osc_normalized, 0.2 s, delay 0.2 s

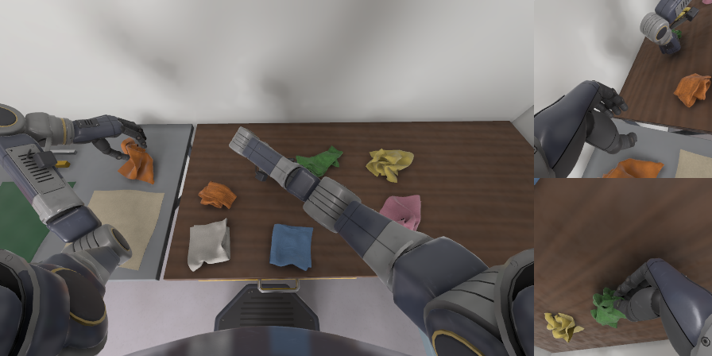R 541 -110 845, 19 -96 -22, -5 22 -97, 0, tips 15 39 124, 22 52 126, 4 49 126, -13 47 122, -28 49 109. L 495 372 1002, 15 -19 -97, -61 75 -25, 40, tips 15 -19 125, 21 -74 126, 4 -75 125, -12 -75 122, -28 -77 109. Base. Head 0 57. Camera 104 2 1471, 54 0 -84, 0 -100 0

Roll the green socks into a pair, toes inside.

[-0.004, 0.028, -0.007, 0.048, 0.014, 0.000, 0.99, 0.000, 0.000, 0.000, 0.000, 0.000, 0.000, 0.000, 0.000, 0.000, 0.000, 0.000, 0.000, 0.000, 0.000, 0.000, 0.000, 0.000, 0.000, 0.000, 0.000, 0.000, 0.18, 0.000, 0.000, 0.000, 0.000, 0.000, 0.000, 0.000, 0.000, 0.000, 0.000, 0.000, 0.000, 0.000, 0.000, 0.000, 0.000, 0.000, 0.000, 0.000, 0.000]
